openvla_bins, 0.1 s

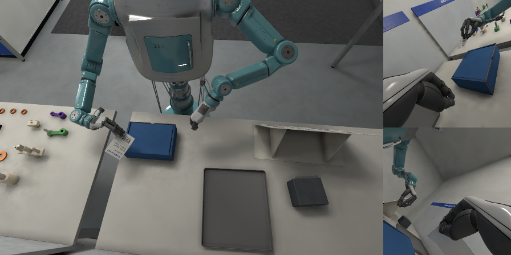R -308 22 882, 82 53 20, 37 -23 -90, 0, tips 15 40 124, 21 50 125, 5 51 125. L 17 -11 917, -13 50 86, 62 -64 47, 0, tips 15 -41 124, 22 -51 125, 4 -49 125. Base. Camera 1791, -5 -44 -90

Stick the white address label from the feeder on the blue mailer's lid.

140 121 134 127 122 116 0 128 128 128 128 128 128 128 128 128 115 133 128 127 131 136 0 128 128 128 128 128 128 128 128 128 128 128 128
